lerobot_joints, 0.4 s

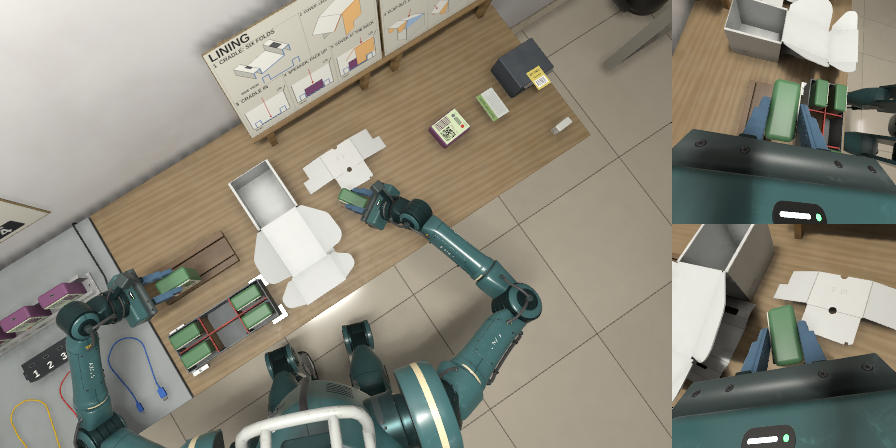R joints 37 60 -50 99 -96 40 -24, 533 -239 94, 51 54 -67, 73 -69 -1, 37. L joints 34 52 -13 107 -85 91 -40, 454 239 235, 17 -66 -73, -97 -26 1, 37. Torso joints 412. Base. Camera 324 -120 1267, 14 -4 -99, -31 -95 0
{"right_j1.pos": 37.3, "right_j2.pos": 60.1, "right_j3.pos": -49.8, "right_j4.pos": 99.1, "right_j5.pos": -96.1, "right_j6.pos": 40.4, "right_j7.pos": -24.3, "right_grip.pos": 34, "left_j1.pos": 33.9, "left_j2.pos": 51.6, "left_j3.pos": -12.9, "left_j4.pos": 106.8, "left_j5.pos": -84.9, "left_j6.pos": 91.3, "left_j7.pos": -40.2, "left_grip.pos": 34, "t1.pos": 412.4, "forward.pos": 0.0, "left.pos": 0.0, "turn_left.pos": 0.0}

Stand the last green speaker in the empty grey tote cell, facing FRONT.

{"right_j1.pos": 39.0, "right_j2.pos": 61.3, "right_j3.pos": -48.9, "right_j4.pos": 101.2, "right_j5.pos": -95.9, "right_j6.pos": 42.5, "right_j7.pos": -22.2, "right_grip.pos": 25, "left_j1.pos": 25.7, "left_j2.pos": 54.2, "left_j3.pos": -7.5, "left_j4.pos": 113.4, "left_j5.pos": -83.4, "left_j6.pos": 89.2, "left_j7.pos": -39.0, "left_grip.pos": 1, "t1.pos": 413.7, "forward.pos": 0.0, "left.pos": -0.1, "turn_left.pos": 0.0}
